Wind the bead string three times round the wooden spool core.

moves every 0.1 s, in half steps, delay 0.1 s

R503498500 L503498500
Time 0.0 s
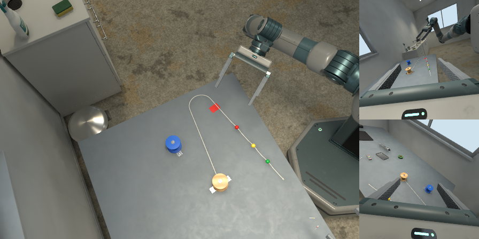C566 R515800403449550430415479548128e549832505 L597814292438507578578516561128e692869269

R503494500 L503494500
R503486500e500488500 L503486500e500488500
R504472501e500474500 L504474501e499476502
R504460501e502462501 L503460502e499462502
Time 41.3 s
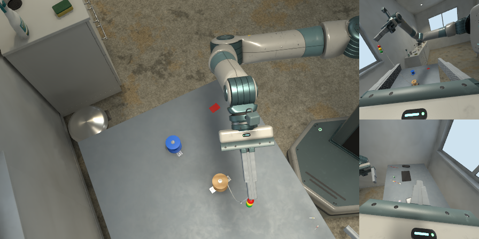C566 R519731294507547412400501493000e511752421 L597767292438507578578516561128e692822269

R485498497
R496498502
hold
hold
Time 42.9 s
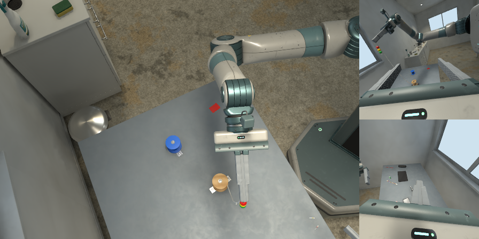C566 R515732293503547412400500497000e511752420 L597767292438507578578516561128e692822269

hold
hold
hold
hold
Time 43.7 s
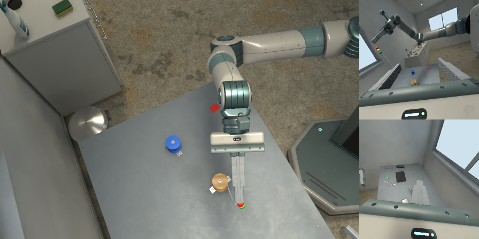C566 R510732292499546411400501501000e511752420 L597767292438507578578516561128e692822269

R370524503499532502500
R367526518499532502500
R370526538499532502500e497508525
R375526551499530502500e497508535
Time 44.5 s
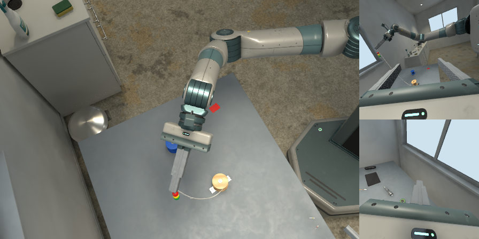C566 R467742305469545416406501535000e511755429 L597767292438507578578516561128e692822269

R435516616502518501500
R449516623503516500500
R467514629503512500500
R482516632503510500500
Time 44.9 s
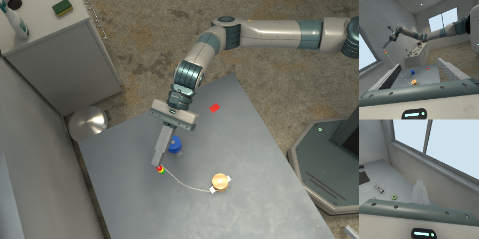C566 R455745325460546421411500545000e512757444 L597767292438507578578516561128e692822269

R501514633503506500500
R518516630504504498500
R534514628
R551514622504498498500
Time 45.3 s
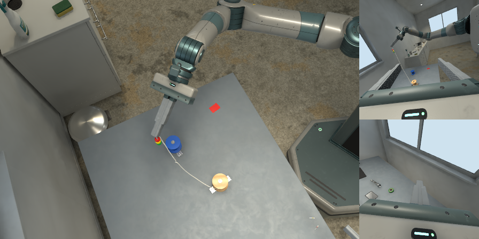C566 R454749349457547423413500549000e517758464 L597767292438507578578516561128e692822269

R565514615504494498500
R580514608505490496500
R595516597505488496500
R606516585505484496500
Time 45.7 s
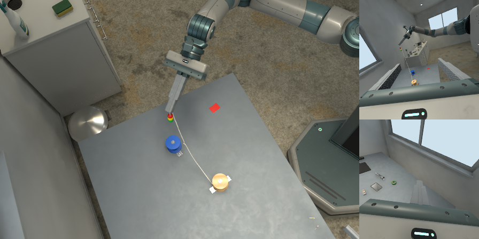C566 R465752369459549423412500547000e528754487 L597767292438507578578516561128e692822269

R617516571507480497500e577466589
R626516558507476497500e575476578
R636514540505472496500
R640516524505468496500
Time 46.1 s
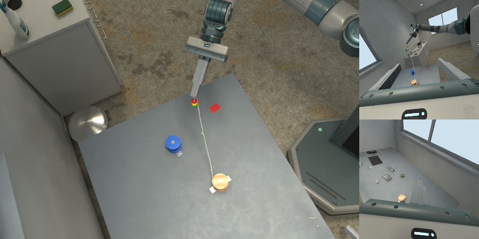C566 R489755383470552420406499535000e546746508 L597767292438507578578516561128e692822269

R644516504505464496500
R644516487507462497500
R642514469506458499500
R638514454504454498500
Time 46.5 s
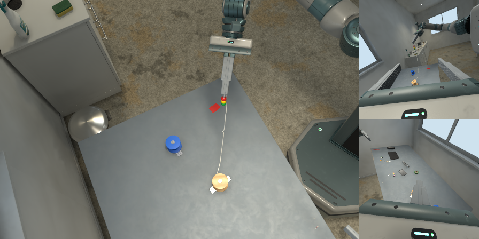C566 R510758383486555418401500517000e552745513 L597767292438507578578516561128e692822269

R631514436504452498500
R623516423503452500500
R609514408503454500500
R598514400501458498500
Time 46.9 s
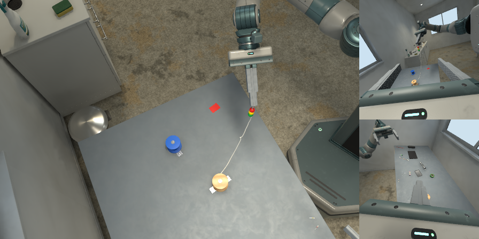C566 R532761372509557418401500489000e546747507 L597767292438507578578516561128e692822269

R582514389500464500500
R568514384498470499500e401542363
R551512377498478499500e411536356
R536516376498484499500e425534361
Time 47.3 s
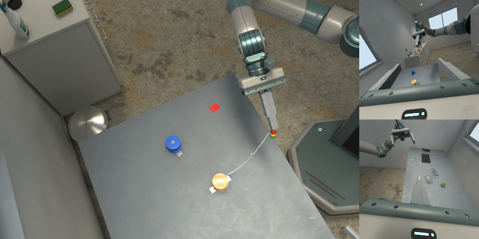C566 R545764352526557422405500468000e528753487 L597767292438507578578516561128e692822269

R522538390497494500500e448532387
R512568410
R506596440499506502500
R504616466499508502500
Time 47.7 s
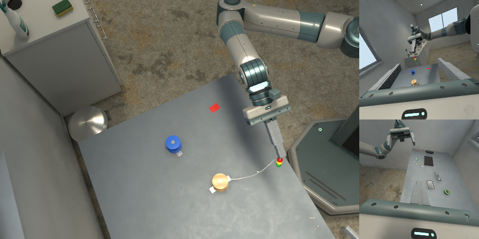C566 R549772333530557423407500464000e518759466 L597767291438507578578516561128e692822269

R502628494500510500500
R501630513500510500500
R497626532500510500500
R494622547502510501500
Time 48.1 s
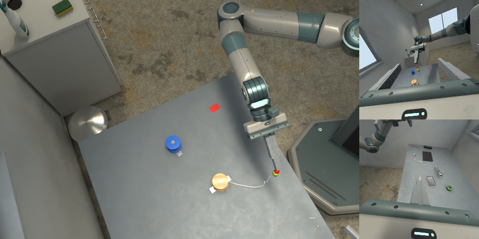C566 R549795331526557422405501469000e518766466 L597767292438507578578516561128e692822269

R487616560502510501500
R483612569502508501500
R476606579502508501500
R471600582502508501500
